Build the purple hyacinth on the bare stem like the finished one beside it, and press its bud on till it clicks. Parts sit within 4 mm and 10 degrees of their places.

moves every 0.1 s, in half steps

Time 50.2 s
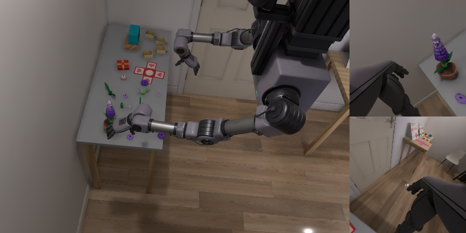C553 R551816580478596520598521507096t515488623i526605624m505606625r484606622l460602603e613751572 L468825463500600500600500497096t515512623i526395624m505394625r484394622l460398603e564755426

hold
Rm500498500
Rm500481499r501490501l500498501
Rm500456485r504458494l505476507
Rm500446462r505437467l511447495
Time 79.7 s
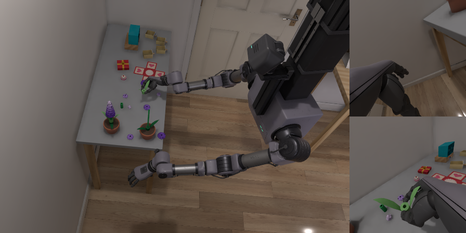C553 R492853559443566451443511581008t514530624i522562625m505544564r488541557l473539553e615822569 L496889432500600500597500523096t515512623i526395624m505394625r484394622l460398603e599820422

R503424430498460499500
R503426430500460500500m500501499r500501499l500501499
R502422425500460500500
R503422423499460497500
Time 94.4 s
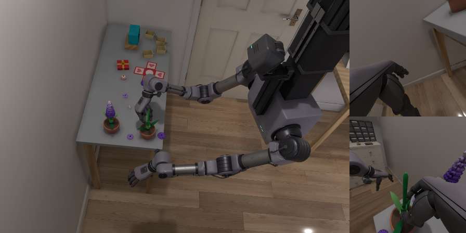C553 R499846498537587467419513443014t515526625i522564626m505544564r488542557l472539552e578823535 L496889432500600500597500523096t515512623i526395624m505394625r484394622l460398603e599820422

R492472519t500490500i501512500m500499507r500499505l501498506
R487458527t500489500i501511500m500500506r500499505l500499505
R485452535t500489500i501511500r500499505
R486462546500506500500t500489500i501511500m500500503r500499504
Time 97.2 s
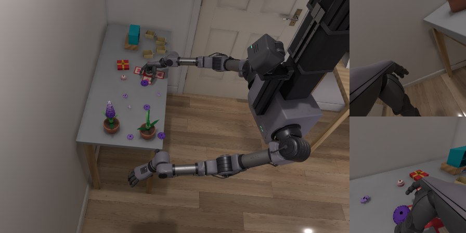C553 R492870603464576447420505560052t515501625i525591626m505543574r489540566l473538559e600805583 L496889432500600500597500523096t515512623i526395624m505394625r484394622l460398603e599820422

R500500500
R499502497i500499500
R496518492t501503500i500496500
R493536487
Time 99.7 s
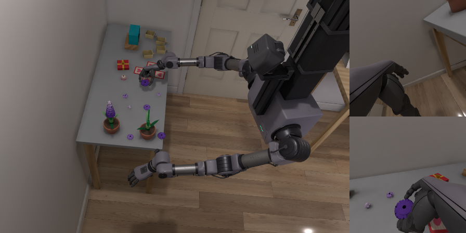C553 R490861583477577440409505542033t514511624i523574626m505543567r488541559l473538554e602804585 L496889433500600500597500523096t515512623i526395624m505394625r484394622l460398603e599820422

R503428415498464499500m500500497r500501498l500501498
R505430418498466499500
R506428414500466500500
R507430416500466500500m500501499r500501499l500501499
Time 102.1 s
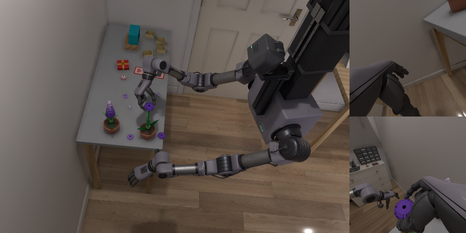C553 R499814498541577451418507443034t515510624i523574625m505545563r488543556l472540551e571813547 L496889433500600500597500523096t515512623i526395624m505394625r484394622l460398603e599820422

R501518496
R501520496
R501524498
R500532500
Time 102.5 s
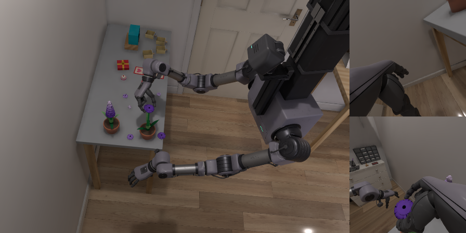C553 R499818498541577451418507443035t516510624i523573625m505545563r488543556l472540551e572815546 L496889432500600500597500523096t515512623i526395624m505394625r484394622l460398603e599820422

R500544500
R500558500
R500564500
R500568500
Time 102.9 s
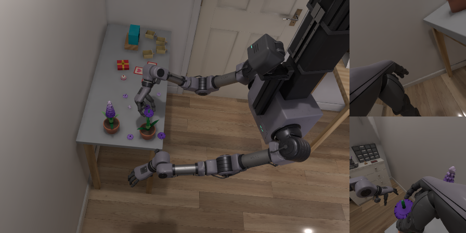C553 R499829498541577450418507443035t516510624i523573625m505545563r488543556l472540551e575818544 L496889433500600500597500523096t515512623i526395624m505394625r484394622l460398603e599820422

R500564500
R500558500
R500546500
R500530500
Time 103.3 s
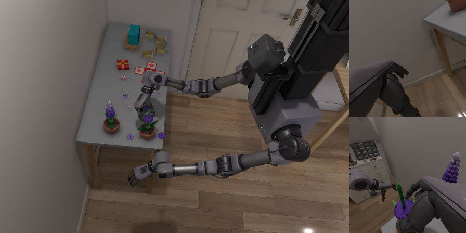C553 R499840498541577450418507443035t516510624i523573625m505545563r488543556l472540551e578820542 L496889432500600500597500523096t515512623i526395624m505394625r484394622l460398603e599820422

R500518500
R500508500
Rt501512499i499488498
hold
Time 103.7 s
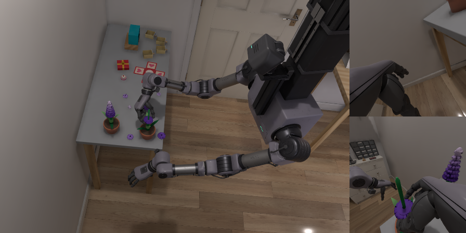C553 R499843498541577450418507443035t516510624i523573625m505545563r488543556l472540551e578821542 L496889433500600500597500523096t515512623i526395624m505394625r484394622l460398603e599820422

hold
Rt500507500i499493499
R500498500t500501500i500499500
Rt501499500i500501500
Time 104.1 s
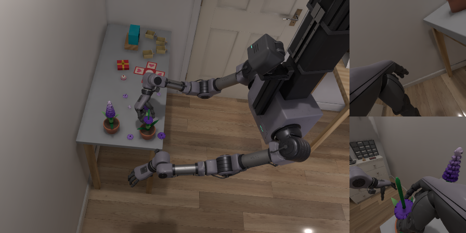C553 R499843498541577451418507443036t515509624i523574626m505545563r488543556l472540551e578821542 L496889433500600500597500523096t515512623i526395624m505394625r484394622l460398603e599820422

hold
R499500502t501499500i500501500
R501496504t500499500
R501484511t500496500i501504500
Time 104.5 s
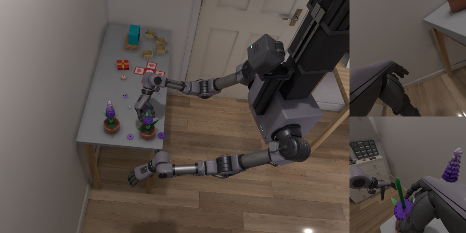C553 R499842498541577450418507443038t516508624i523576626m505545563r488543556l472540551e578821542 L496889432500600500597500523096t515512623i526395624m505394625r484394622l460398603e599820422

R502472520t499493500i501512500m500499505r500498504l500499504
R501462532500502500500t499495500i501513499m500500506r500497506l501498505
R500456542500506500500t500499500i501508499m500500506r500498507l500498505
R492454552500518500500t500502500i500501500m500500505r500500506l500499504
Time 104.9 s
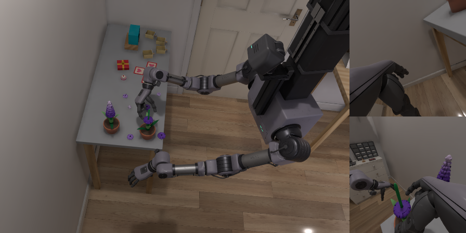C553 R499835504540577450417507445050t515502624i524589625m505545569r489540562l473538556e578818549 L496889432500600500597500523096t515512623i526395624m505394625r484394622l460398603e599820422

R485456562499530497500t500503500m500499505l500500503
R481456567499536497500i500498500
R480454571501536498500i500499500r500500501l500500501
R484460558501528498500t500501500
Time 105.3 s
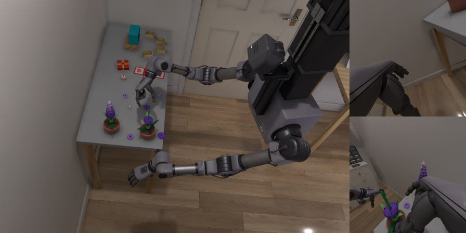C553 R495826517528577442407508465046t515505624i524587625m505544574r489540566l473538559e582812563 L496889433500600500597500523096t515512623i526395624m505394625r484394622l460398603e599820422

R489470543501520498500
R495486522500512500500
hold
R500500500
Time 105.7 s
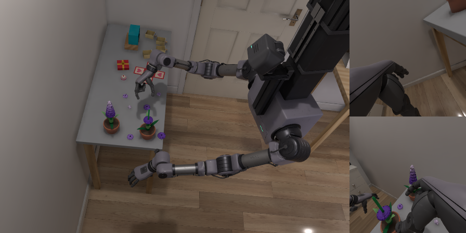C553 R494822523522577440404508474046t515505624i524587626m505544574r489540566l473537559e584809569 L496889433500600500597500523096t515512623i526395624m505394625r484394622l460398603e599820422

hold
hold
hold
Lm500501500
Lm500515500r501508501l500501501
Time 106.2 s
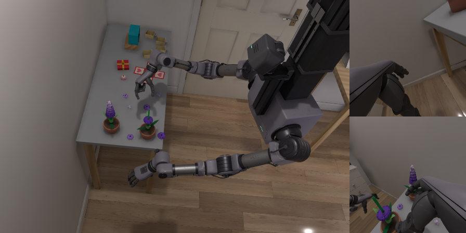C553 R494822523523577440404508474046t515505624i524587626m505544574r489540566l473537559e584809569 L496889433500600500597500523096t515512623i526395624m505394625r484394622l460398603e599820422

Lm500547485r503538496l504520506
Lm500554465r505562470l511551497
Li500501500m500540454r504551450l512560470
Lm500516466r501525455l507538452
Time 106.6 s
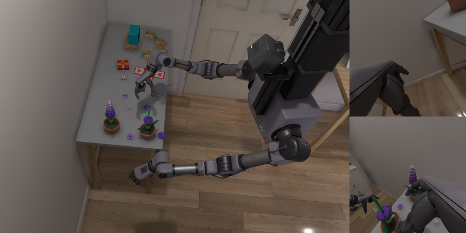C553 R494822523523577440404508474046t515505624i524587626m505544574r489540566l473537559e584809569 L496889433500600500597500523074t515512623i526395625m505452591r489456592l471451598e599820422

Lr500504475l502512465
Lm500501495l500501486
Lr500499496l500500495
Lm500500499l500499496
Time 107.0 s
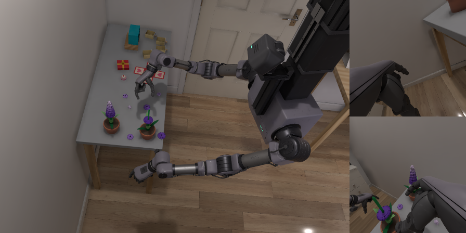C553 R494822523523577440404508474046t515505624i524587626m505544574r489540566l473537559e584809569 L496889433500600500597500523072t515512623i526396624m505456575r489460567l473464562e599820422

L499500496499498502500r500500499
L499502491499496504500
L499504483499492504500
L499506477498488508500
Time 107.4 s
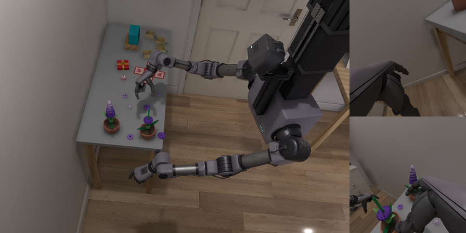C553 R494822523523577440404508474046t515505624i524587626m505544574r489540566l473537559e584809569 L496890431498600499597502526072t515512623i526396624m505456574r489460566l473462559e599820422

L499506470499486510500
L501506465498482514500
L500506458497480516500
L500506454496480520500
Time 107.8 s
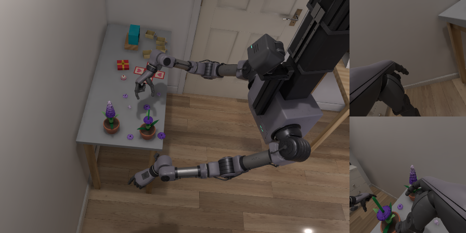C553 R494822523523577440404508474046t515505624i524587626m505544574r489540566l473537559e584809569 L496891425491600498593510535072t515512623i526396624m505456574r489460566l473462559e602823421

L500504448497478522500
L503502444497478524500
L503498442497478529500
L506496441499478531500
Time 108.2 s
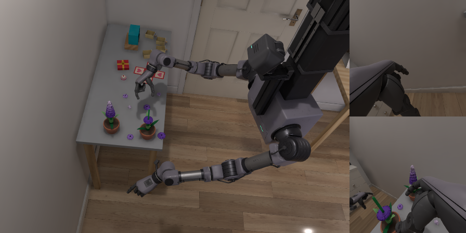C553 R494822523523577440404508474046t515505624i524587626m505544574r489540566l473537559e584809569 L495891412473596493582527550072t515512623i526396624m505456574r489460566l473462559e607826419

L510492440500480534500
L512486441501484536500
L516484442501488538500
L519480445502492540500
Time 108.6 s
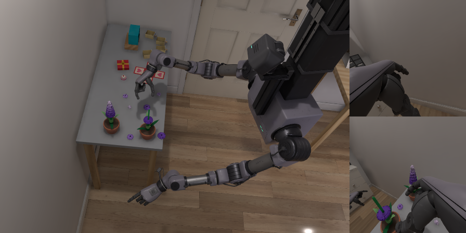C553 R494822523523577440404508474046t515505624i524587626m505544574r489540566l473537559e584809569 L497888400451586489566545559072t515512623i526396624m505456574r489460566l473462559e615831417

L523478453505496539500
L529476459509502538500
L534474464510506536500
L538476472511512533500
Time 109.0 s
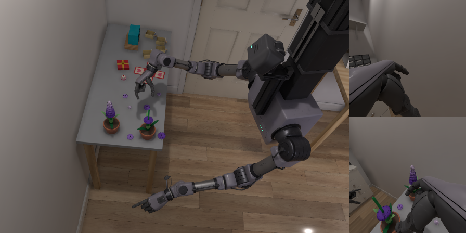C553 R494822523523577440404508474046t515505624i524587626m505544574r489540566l473537559e584809569 L501884392432573493554557562072t515512623i526396624m505456574r489460566l473462559e626835415

L541476481514516529500
L548480488518520524500
L553482491520522517500e559512491
L561486494522524511500e562510490
